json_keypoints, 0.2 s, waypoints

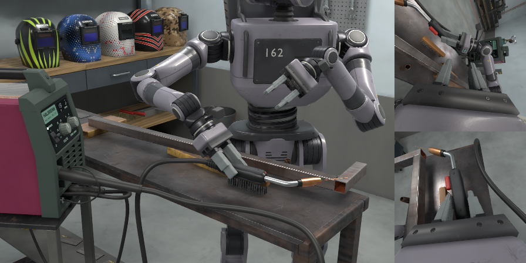R 594 -226 77, 43 59 -68, 76 -65 -9, 36. L 450 -105 225, 43 -77 -46, -32 -61 72, 40. Camera 1761 -394 568, -95 6 -31, 6 100 0
{"right": {"points": [542.6, -296.9, 158.8, 573.1, -207.6, 79.5, 615.5, -244.1, 74.7]}, "left": {"points": [397.8, -12.1, 280.3, 440.3, -123.2, 246.2, 459.6, -86.3, 202.9]}}

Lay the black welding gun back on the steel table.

{"right": {"points": [542.7, -296.5, 120.6, 588.6, -220.1, 39.7, 603.8, -233.1, 38.5]}, "left": {"points": [397.5, -11.9, 280.2, 439.8, -123.1, 246.4, 459.2, -86.3, 203.1]}}
